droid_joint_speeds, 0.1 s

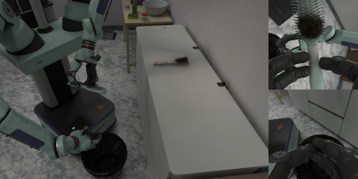R joints 38 82 14 81 -9 43 -39, 505 -165 531, -14 70 -70, 98 -2 -21, 0, tips 0 -6 177, 15 7 179, -15 4 178. L joints -14 50 14 136 3 -35 127, 445 -136 838, 30 -64 -70, -3 -74 67, 16, tips 0 22 159, 15 -17 159, -15 -17 159. Torso joints 491. Camera 1016 -445 1394, -46 56 -69, 77 64 0

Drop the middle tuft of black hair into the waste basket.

[-0.03, 0.43, 0.02, -0.28, -0.16, -0.38, -0.30, 1.00, 0.000, 0.000, 0.000, 0.000, 0.000, 0.000, 0.000, 0.000, 0.000, 0.01, 0.00, 0.00, 0.00, -0.01, 0.00, 0.00, 0.99, 0.000, 0.000, 0.000, 0.000, 0.000, 0.000, 0.000, 0.000, 0.000, 0.000]
